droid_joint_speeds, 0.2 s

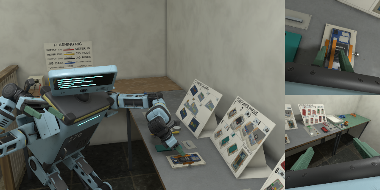R joints 57 85 49 138 -91 88 22, 377 -378 1171, 95 7 -30, 17 -92 35, 110. L joints 131 20 -96 83 -121 99 107, 664 168 846, 43 44 -79, 71 -70 -1, 35. Torso joints 265. Base. Camera 1225 -974 1540, -55 79 -29, 83 56 -3

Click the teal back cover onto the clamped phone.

[0.00, 0.00, 0.00, 0.00, 0.00, 0.00, 0.00, 0.00, 0.06, 0.42, 0.05, 0.74, 0.05, 0.22, 0.24, 0.38, 0.000, 0.000, 0.000, 0.00]
